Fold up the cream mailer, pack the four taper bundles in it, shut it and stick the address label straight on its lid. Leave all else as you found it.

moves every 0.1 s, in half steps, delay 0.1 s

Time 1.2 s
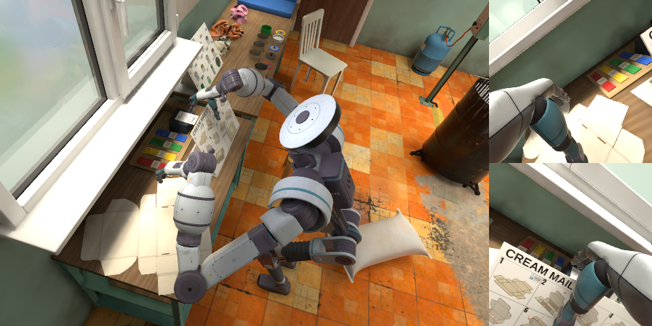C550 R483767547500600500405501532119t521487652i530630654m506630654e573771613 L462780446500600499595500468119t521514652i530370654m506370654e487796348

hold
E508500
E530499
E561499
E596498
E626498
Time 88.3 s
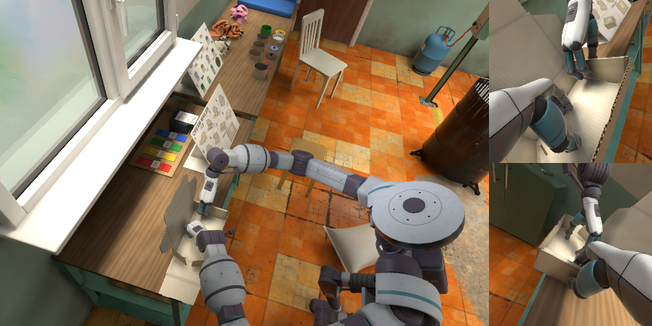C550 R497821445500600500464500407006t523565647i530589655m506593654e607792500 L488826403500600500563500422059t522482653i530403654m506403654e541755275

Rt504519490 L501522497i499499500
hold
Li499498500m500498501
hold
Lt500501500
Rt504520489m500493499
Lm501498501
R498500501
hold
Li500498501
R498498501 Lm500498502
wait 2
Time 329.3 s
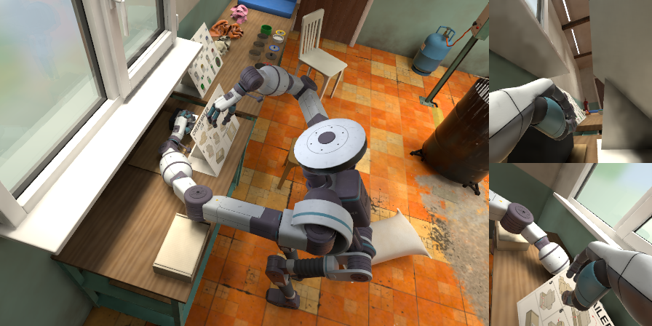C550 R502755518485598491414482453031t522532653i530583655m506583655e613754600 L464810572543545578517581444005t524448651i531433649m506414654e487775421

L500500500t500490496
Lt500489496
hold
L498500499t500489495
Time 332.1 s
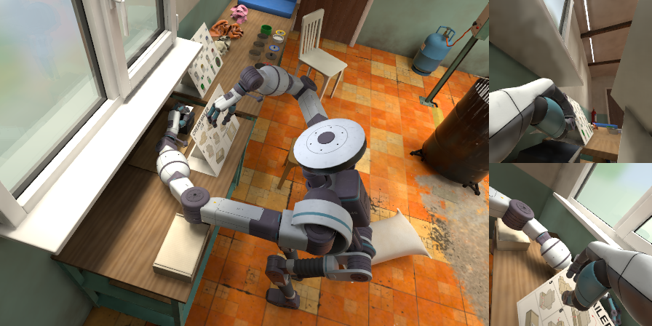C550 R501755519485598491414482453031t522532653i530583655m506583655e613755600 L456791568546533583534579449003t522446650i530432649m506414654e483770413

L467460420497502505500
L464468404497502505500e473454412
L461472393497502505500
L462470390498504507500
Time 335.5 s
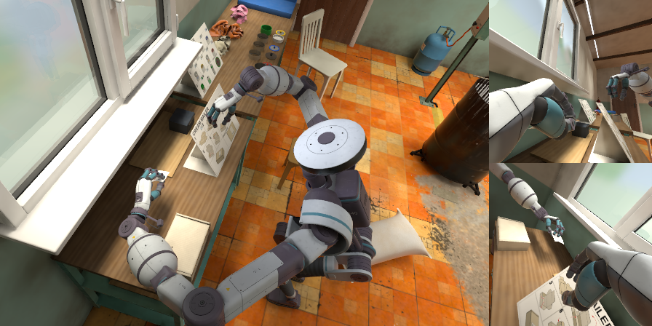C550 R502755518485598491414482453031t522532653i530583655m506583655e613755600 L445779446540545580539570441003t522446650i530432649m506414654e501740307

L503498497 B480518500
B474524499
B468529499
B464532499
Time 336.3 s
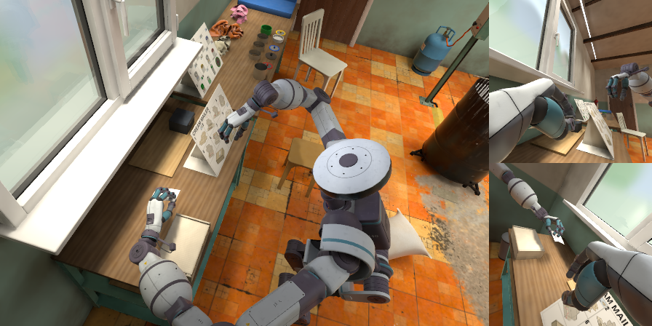C550 R520755491485598491413482453031t522532653i530583655m506583655e632755570 L463779418540545580539570440003t522446650i530432649m506414654e519740278

B460537500
B463534499
B466530499
B471526499
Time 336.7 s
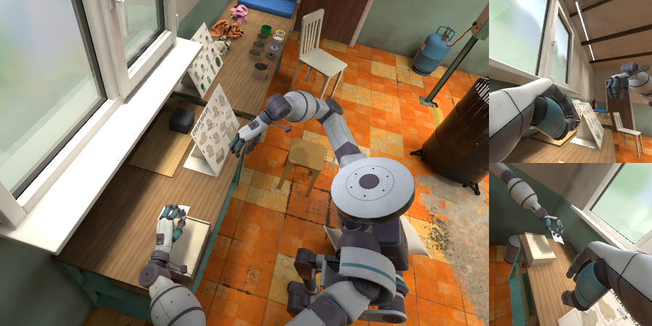C550 R531755472484598492413482453031t522532653i530583655m506583655e644755552 L475778400540545580539571441003t522446650i530432649m506414654e530740260

B477521500
B484515500
B490509500
hold
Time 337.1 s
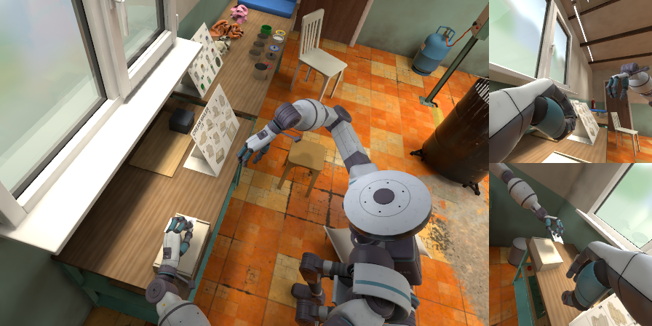C550 R538754462484598492413482453031t522532653i530583655m506583655e649755543 L481778390540545580539571441003t522446650i530432649m506414654e535740252

hold
hold
hold
hold
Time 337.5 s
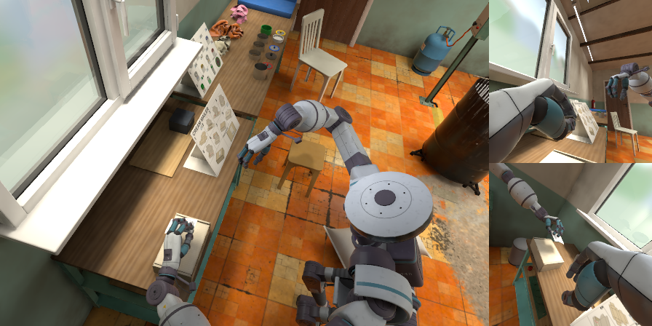C550 R538755462485598491413482453031t522532653i530583655m506583655e649755543 L481779390540545579539570440003t522446650i530432649m506414654e535740252

R467516478501496498500t500501500i500499500m500499500 L496518501504500486500
R434534461503492497500t500505500i500495500m500495500 L492540507507500473500
R410548449505488494500i500495500 L486558508508500464500
R408546450505488494500t500505500i500495500m500494500 L486556508508502464500
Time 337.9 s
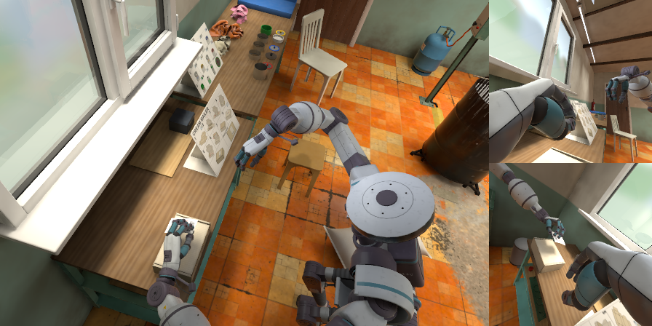C550 R530759457486599492415484450026t522535653i530580655m506580655e635759540 L481783391545538581546567442003t522446650i530432649m506414654e533745254

R416540449505488494500t500504500i500495500m500494500 L493546504509500472500
R420538448503490497500t500504500i500495500m500494500e403518466 L499538504508498483500
R419540451503490497500t499504500i500494500m500494500 L500536500505498488500
R416542449503490497500t499504500i500494500m500494500 L500534500504498493500
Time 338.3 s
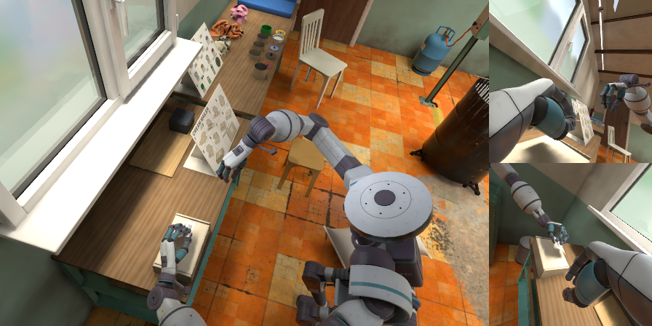C550 R513768446491599494419489443014t522540653i530574655m506573655e614763533 L479791392551525583558562446003t522446650i530432649m506414654e531753258

R415544450505490496500t500505500i500494500m500494500 L500524500
R415544450505490496500t500505500i500494500m500494500
R417540451505488496500t500505500i500495500
R419540451503488497500t500505500e422508448
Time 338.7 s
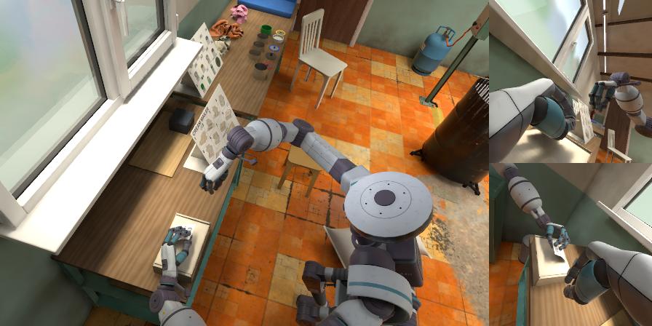C550 R496777436496600496423494437000t521545653i530567655m506566655e595767522 L479795392551522583559561447003t522446650i530432649m506414654e531755258

R416542449504490499500t500505500 Le500492500
R415542450504490499500t500503499i500497499m500499499
R416542449503490497500t501509497i500493497m500497498
R422538454503490497500t501513495i500490496m500496498
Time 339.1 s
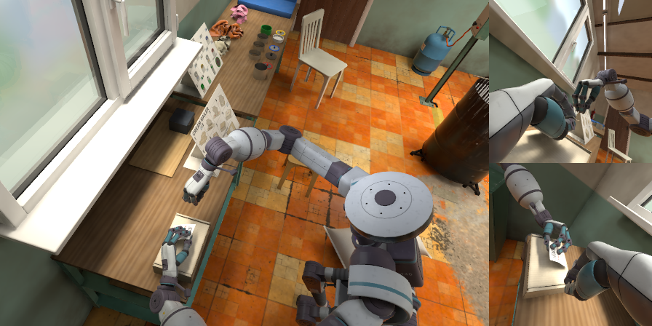C550 R479785426499600499428498431000t521549653i530565655m506564654e580769509 L479795392551523583559561447003t522446650i530432649m506414654e531754258

R450526471t501511496i499492497
R480508489502498501500t501503499i499497499m500501500 L500500500
R499498502t500501499i500498499
Rt500501499i501498499
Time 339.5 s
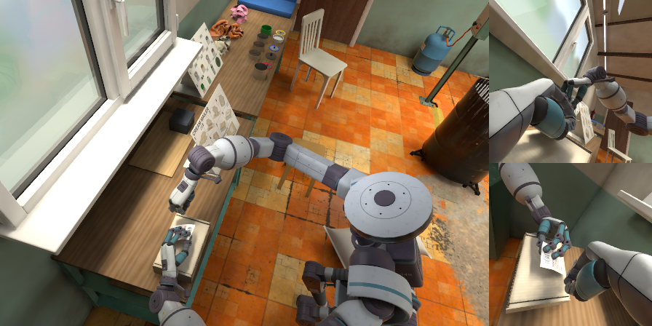C550 R471790420501600501431501428000t521550653i529564655m506563654e574769503 L479795392551523583559561447003t522446650i530432649m506414654e531754258

hold
L498502501499500498500
R498500501
R498500501
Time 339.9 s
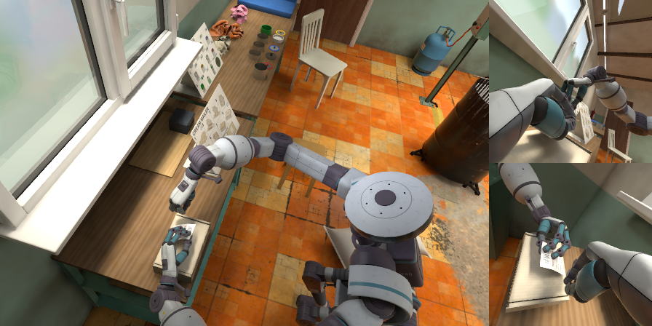C550 R471790420500600500431500428000t521550652i531564654m506563654e574769503 L479795392551522583560560447003t522446650i530432649m506414654e531754258

hold
hold
L499508498
L501518498498502501500
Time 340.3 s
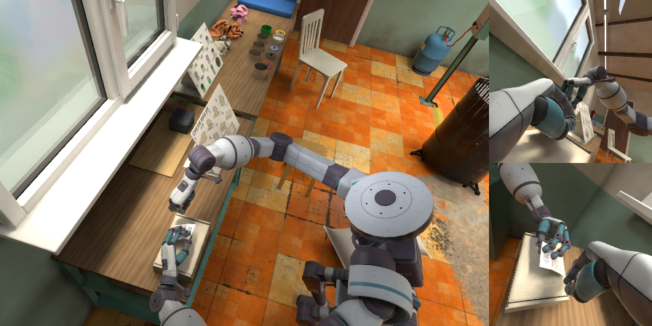C550 R471790420500600500431500428000t521550652i531564654m506563654e574769503 L479796392551523583560560447003t522446650i530432649m506414654e531754258

Rt501502500 L502522499
Rt501503500i499498499 L504516499498502501500
L504514499496502501500
L504512499
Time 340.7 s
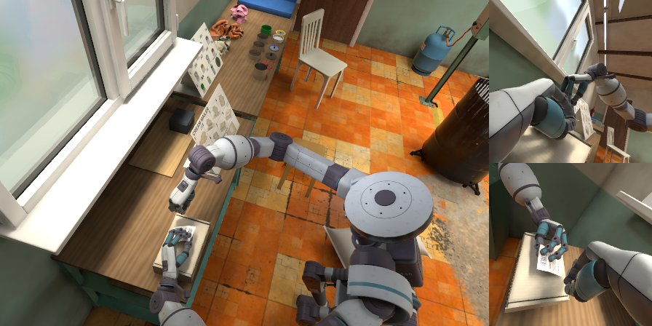C550 R471790420500600500431500428000t521550653i530565654m506563654e574769503 L480800391552524582559560445003t522446650i530432649m506414654e530755259

L504508499
Ri500497499 L502504499498500501500
hold
Rt500502499
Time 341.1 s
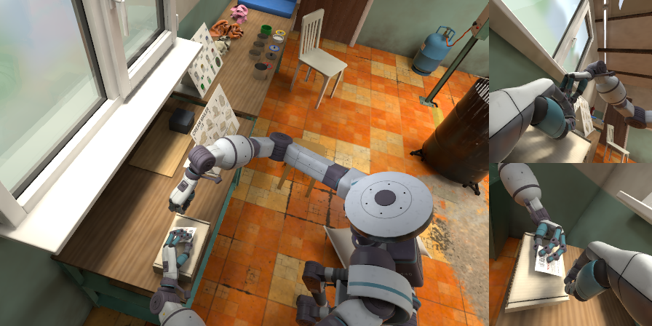C550 R471790420500600500431500428000t521550653i530565654m506563654e574769503 L480801391552526582558559444003t522446650i530432649m506414654e530755259

hold
hold
L501500502
hold
L501500502
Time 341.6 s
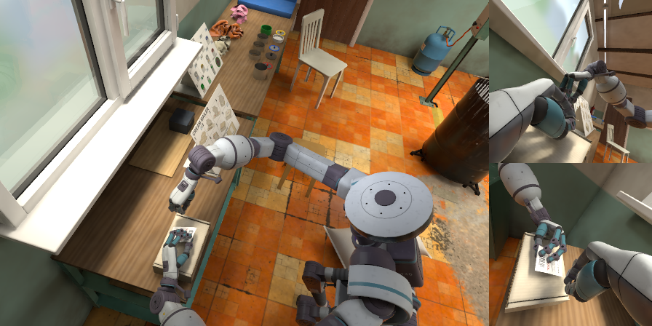C550 R471790420500600500431500428000t521550653i530565654m506563654e574769503 L480801392552526581558559444003t522446650i530432649m506414654e530755259

hold
hold
R492512479500510500500 L502502499
R486524458500520500500 L504504499
R481534443500526500500 L506504498
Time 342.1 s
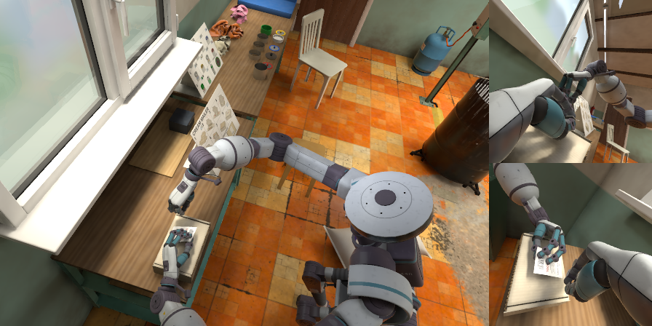C550 R470792417501600500426500433000t521550653i530565654m506563654e573770501 L481801392552526581558559444003t522446650i530432649m506414654e530755259

R482534445501526502500e481508476 L506504498
R486532452501524502500e484508480
R492530459501522502500e486510481
R496530466501520502500e491514482
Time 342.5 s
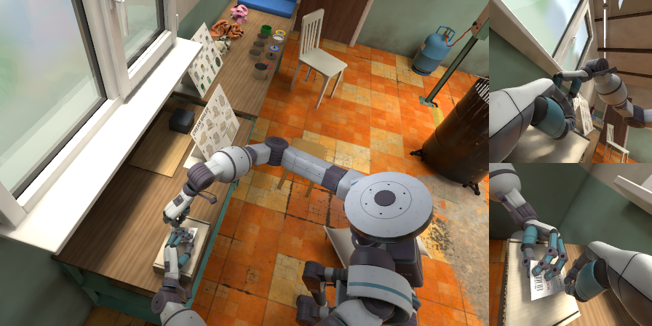C550 R467798407500600500416501446000t521550653i530565654m506563654e569772496 L482801392552526582558559444003t522446650i530432649m506414654e531756258

R499530469500516500500e494514485 L500500500
R500526479498510501500e497514490
R500524492
R499520498
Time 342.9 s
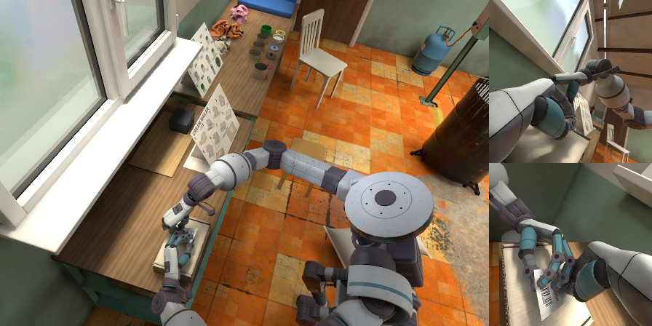C550 R466804402500600499411500454000t521550653i530564654m506563654e568775494 L482802391552525582559559445002t522446650i530432649m506415654e531756258

R500516500
R502512499t502510497i499492497m500497499
R502512499t503519494i499487495m500495498
R502512501t503522492i499485494m500494497
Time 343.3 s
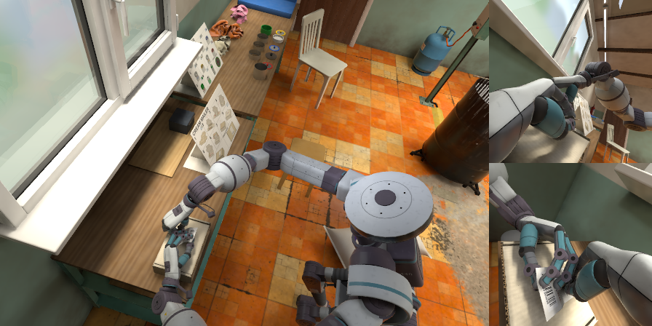C550 R466806402500600499411500454000t521551652i530564654m506562653e569776494 L482802391552525582559559444002t522446650i530432649m506416654e531756258

R501514502
R501514502
R502518499
hold
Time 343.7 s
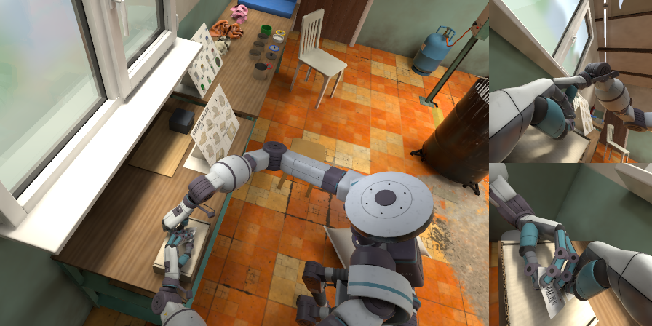C550 R466806402500600499411500454000t520552652i530563654m506561653e569777494 L482802392552526582559559444002t521446650i530432649m506416654e531756258

hold
Lt501495498i500503499m500499500
L500496500t501500500i500501500m500499500
L500494500t500501500i500499500
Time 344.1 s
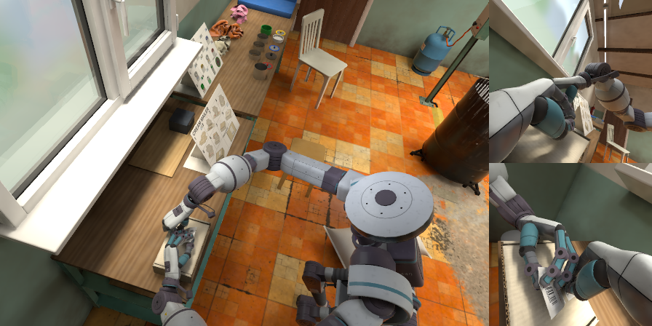C550 R466806402500600499411499454000t520552652i530563654m506561653e569777494 L482801392552525582559559444002t520447650i530432649m506416654e531756258

Li500499500m500498500
L504498499t501500500i500498500
R501516502 L510500497t502501500m500497500
L513500496t502506500i500494501m500493500
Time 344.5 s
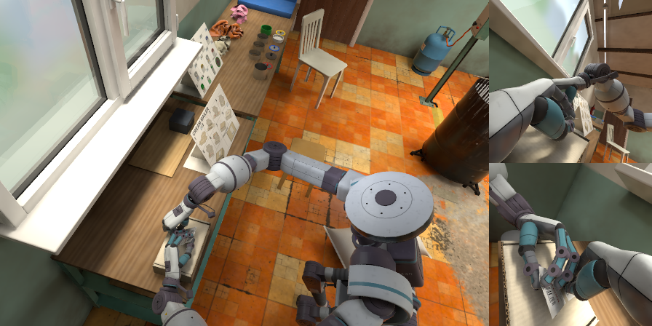C550 R466806402500600499412499453000t520552652i530563654m506561653e569777494 L483801391552526582559559444006t517448650i530430649m506414654e531755258

L515500496t504515502i500489503
L521498492t507521503i500488504m500497501
L526498488t509521503i500491504m500501501e510492483
L529498485t511518502
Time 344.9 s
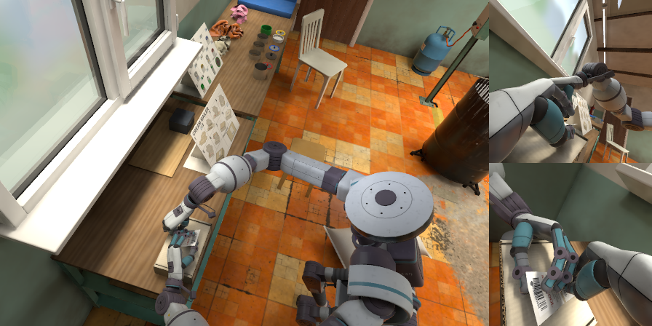C550 R467806402500600499412499453000t520552652i530563654m506561653e569777494 L486801390552526582558559444032t515465652i530417654m506410655e533755255

L532496487t513514502m500503500
L536494479t514511502m500503500
L535496471t504501501i500501500m500503500
L532492461t500497500m500503500
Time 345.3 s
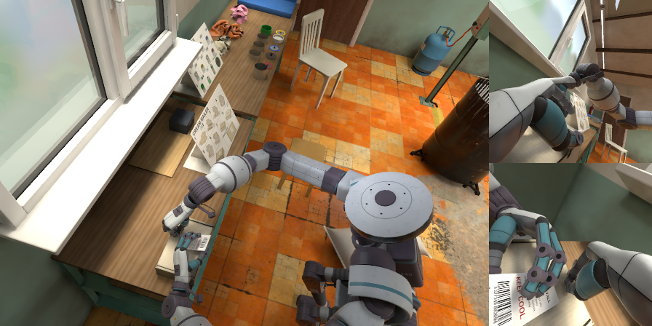C550 R467806402500600499412499453000t520553652i530563654m506561653e569777494 L493800386552526582559559445044t528478654i530415655m506413655e537754249

L526486453t498494500
L521480444t497494500
L519480442t496494500m500501500e536480458
L512486461t496495500
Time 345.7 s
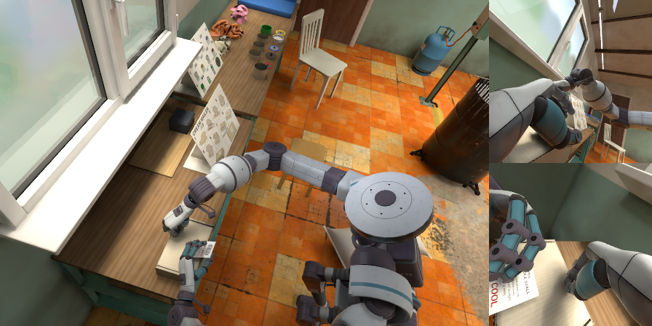C550 R467806402500600499412499453000t520553652i530563654m506561653e569777494 L499796376551526582559559445035t525471654i530416655m506415655e545751240

Lt497496499
R499516502 Lt497497499
hold
hold
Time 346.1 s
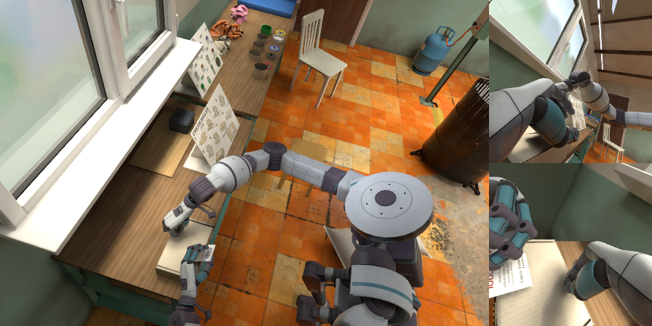C550 R467806402500600499412499453000t520553652i530563654m506561653e569777494 L500795374552525582558559444031t521467653i530416655m506416655e546750239

hold
L498504499t500501500
L496504499
hold
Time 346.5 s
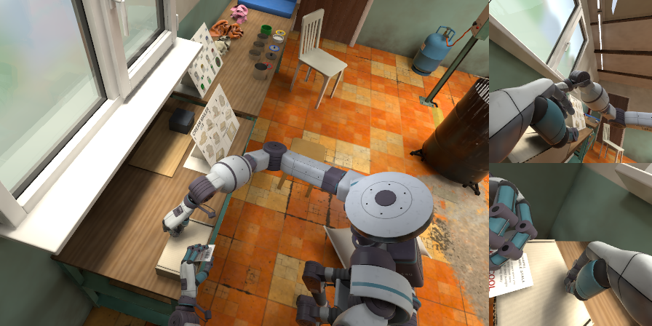C550 R467806402500600499412499453000t520553652i530563654m506561653e569777494 L499795374552525582558559444031t520468653i530416655m506416655e546750239

hold
Rt504519492 Lt501501501
hold
hold
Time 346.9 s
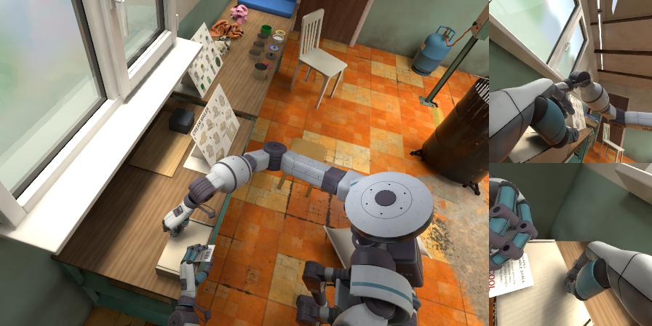C550 R467806402500600499412499453000t520553652i530563654m506561653e569777494 L499795374552525582558559444032t521469654i530416655m506416655e546750239

Rt504520492 Lt501500500
hold
hold
R499504502
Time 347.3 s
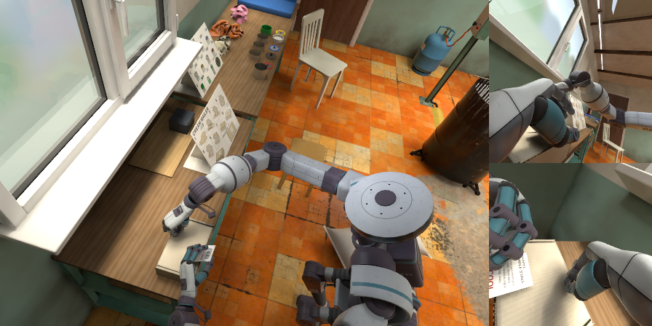C550 R467806402500600499412499453000t520553652i530563654m506561653e569777494 L499795374552525582558559444032t522469654i530416655m506416655e546750239

R499492502
R501478502
R504468499 L498500501
R507462496502502499500e494474502 L493500506
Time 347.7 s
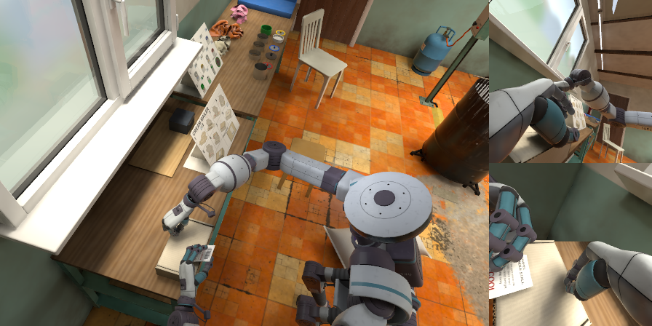C550 R467803402500600500412500453000t520553652i530563654m506561653e568775494 L499795374552525582559559444032t522469654i530416655m506416655e546750239

R508464493e494474502 L487502512t500500499
R508464491500502500500e494476500 L482504516
R510468491500502500500 L480506516
R507476494t504517493i499487494m501497498 L480504518
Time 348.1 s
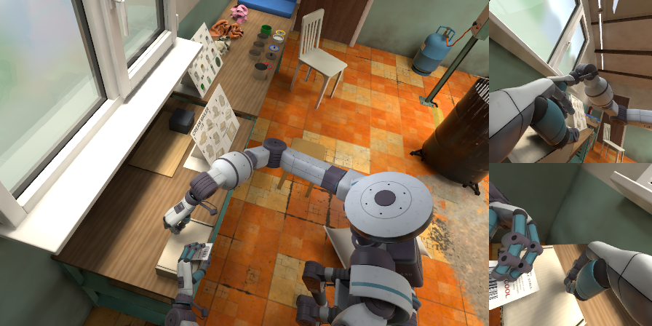C550 R469796401500600500411500455000t520553652i530563654m506561653e567771494 L496796377552525581558559444032t522468653i530416655m506416655e543751242

Rt502509496i500493497m500499500 L480502516t499500500
Rt501502499i500498499m500501501 L480502516
Rt501498500i500501500m499502501 L482502516
L488502510t500500501
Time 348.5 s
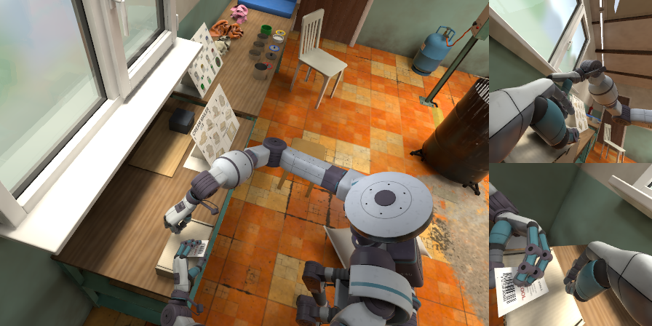C550 R469795400500600500411500455000t520551652i531564654m506562654e567770494 L491797380552525581558559444032t521469653i530416655m506416655e539752246

Ri500499500
hold
hold
Rt501509497i499494498m501497499
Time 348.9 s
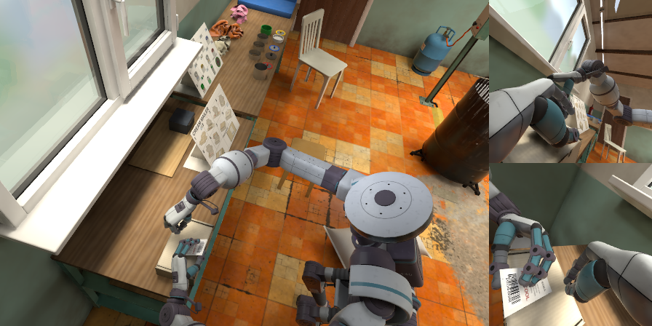C550 R469795400500600500411500455000t520550652i531564655m505563654e567770494 L491797380552525582558559444032t521469654i530416655m506416655e539752246

Rt501503499i500498499m501499500
Rt501501500i500499500m501500500
Rt501500500
hold
hold
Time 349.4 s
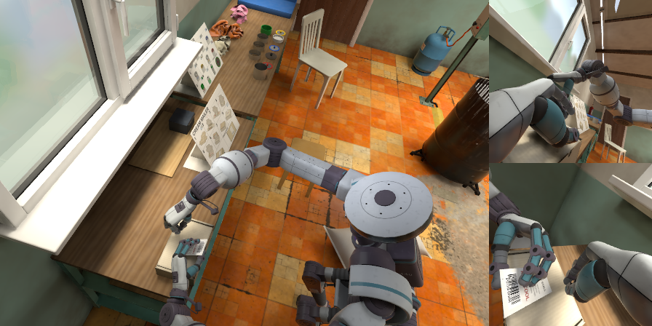C550 R469795400500600500411500455000t520550652i531564655m506563654e567770494 L491797380552525582558559444032t521469654i530416655m506416655e539752246

Lt501499500
hold
R499500502500508500500 L499500502499500496500t500499500i500503500m500503500
R500504506500522500500t501502500 L496502507497500488500t500495499m500502500
R500508508500534500500 L491506511495498483500t501488497i500507498m500503499
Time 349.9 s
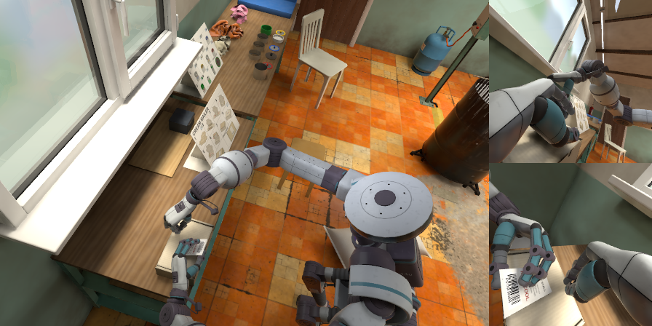C550 R469795401500600500409500458000t520550652i531564655m506563654e567770494 L491797381552525581560558444030t522468654i530418655m506417655e539752247

R501510510501540502500i499499499 L489506514494498479500t501482495i499509497m500504498
R500506506501532502500 L487506512494498479500t501487497
R501504504500518500500 L487506512494498479500i500504499m500503499
L489506512492498479500t499514504i501493503m500498502
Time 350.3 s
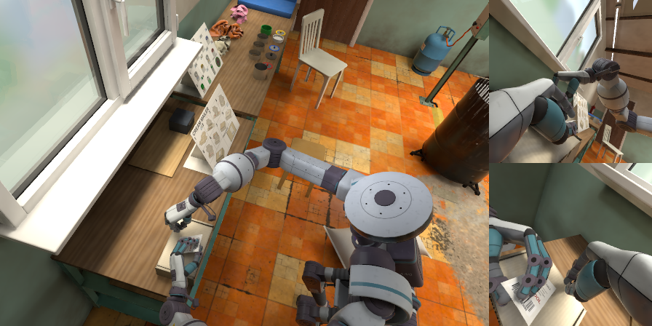C550 R469796403500600500402500481000t520550652i530564655m506563654e567771494 L489798383555520581568546443007t523451649i529427652m506421653e537751249

L489506514491498478500t498518505m500498502
L489506514494498479500t498518504i500494502e493486510
L489508514494496479500t499510501
L489508512494496479500
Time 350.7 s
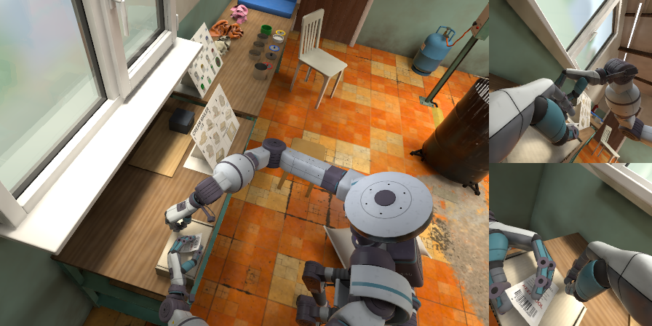C550 R469796403500600500402500482000t520550652i530565655m506563654e567771494 L486799386557515581575533442029t521469654i530420655m506420655e535749251

L491506513492498479500
L489506514492498479500t501499500
L489506514494498479500t501497500
L489506512493498477500t501496500
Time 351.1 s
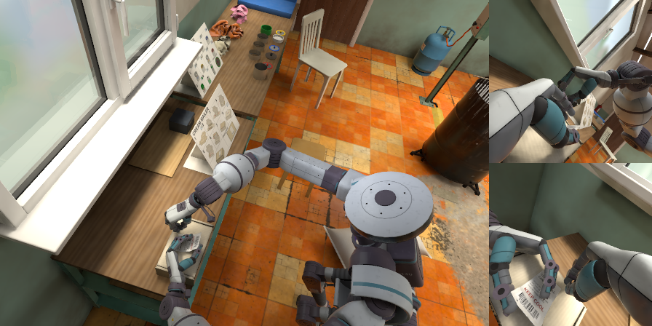C550 R469796403500600500402500482000t520550652i530565655m506563654e567771494 L484800388557510581579518442031t521471654i530419655m506420655e534748253

L489506512494498479500t500496499
L493504510493498483500t500496499
Lt500497499
L499498502t500498500
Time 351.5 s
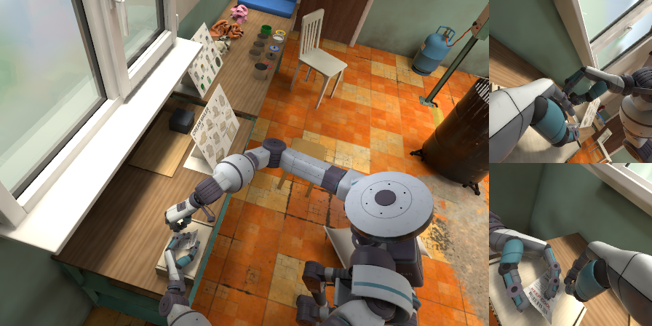C550 R469796403500600500402500482000t520550652i530565655m506563654e567771494 L482801390557506582582505443026t521466653i530419655m506420655e532746255

L500502500500500500500t500498500
Rt501502500i500497499
hold
hold
